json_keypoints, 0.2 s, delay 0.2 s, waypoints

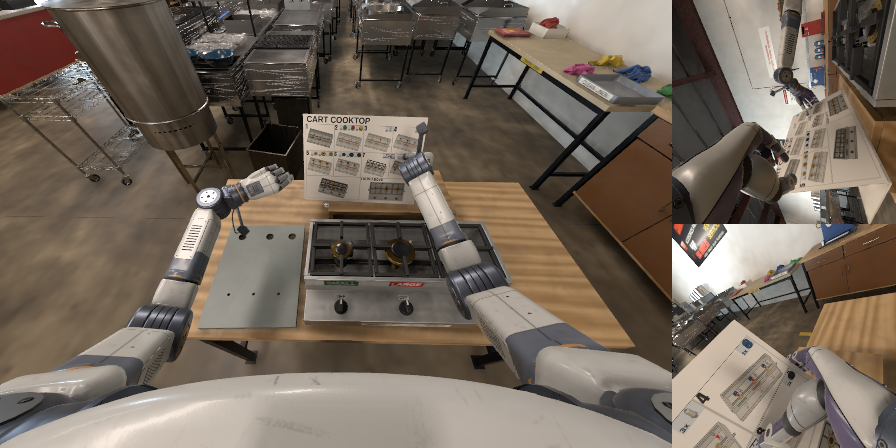R 799 -256 1048, 83 29 -47, 24 -96 -17, 96, tips 15 -13 123, 21 106 124, 4 107 125, -12 107 122, -28 104 102. L 680 157 1050, 85 -43 -31, 25 84 -49, 9, tips 15 -30 124, 16 -64 125, 6 -44 75, -10 -40 66, -22 -39 60. Base. Head 0 52. Camera 125 0 1523, 62 0 -79, 0 -100 0
{"right": {"points": [699.5, -291.4, 1104.0, 785.4, -200.8, 1057.4, 813.3, -311.7, 1037.7], "thumb": [14.7, -12.5, 122.8], "index": [20.9, 106.5, 123.9], "middle": [4.2, 106.6, 125.3], "ring": [-12.3, 106.7, 122.0], "little": [-28.1, 104.5, 102.0]}, "left": {"points": [578.1, 209.0, 1087.8, 683.2, 169.3, 1043.3, 676.1, 145.0, 1057.6], "thumb": [15.2, -29.8, 124.2], "index": [15.6, -63.6, 125.1], "middle": [5.9, -44.1, 74.6], "ring": [-9.7, -40.1, 65.8], "little": [-21.6, -39.4, 59.8]}, "base": [0.0, 0.0, 0.000], "head": [-0.001, 0.907]}

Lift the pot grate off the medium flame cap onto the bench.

{"right": {"points": [700.4, -275.8, 1104.0, 786.3, -185.1, 1057.5, 814.3, -296.0, 1037.8], "thumb": [14.7, -12.6, 123.2], "index": [20.8, 106.0, 124.4], "middle": [4.3, 106.8, 125.3], "ring": [-12.4, 106.8, 122.0], "little": [-27.2, 104.1, 102.3]}, "left": {"points": [578.8, 210.4, 1087.9, 683.1, 168.9, 1043.4, 675.9, 145.3, 1057.6], "thumb": [14.7, -29.9, 124.2], "index": [15.4, -64.2, 125.1], "middle": [5.8, -44.0, 74.6], "ring": [-10.5, -40.1, 65.8], "little": [-21.3, -39.6, 59.9]}, "base": [0.0, 0.3, 0.000]}
